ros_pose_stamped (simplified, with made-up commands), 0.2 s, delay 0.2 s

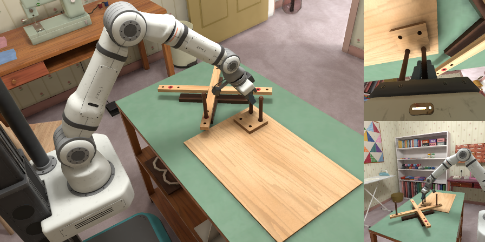R 700 -30 94, 42 -2 -91, 5 100 0, 13. Base. Camera 115 -828 873, 26 71 -65, 88 -45 -14
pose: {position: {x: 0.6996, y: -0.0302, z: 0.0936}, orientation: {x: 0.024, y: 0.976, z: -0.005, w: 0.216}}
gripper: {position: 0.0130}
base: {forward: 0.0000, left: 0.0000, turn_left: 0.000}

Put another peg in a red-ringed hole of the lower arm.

pose: {position: {x: 0.7177, y: -0.0159, z: 0.1397}, orientation: {x: 0.008, y: 0.976, z: -0.002, w: 0.216}}
gripper: {position: 0.0000}
base: {forward: 0.0001, left: 0.0000, turn_left: 0.000}
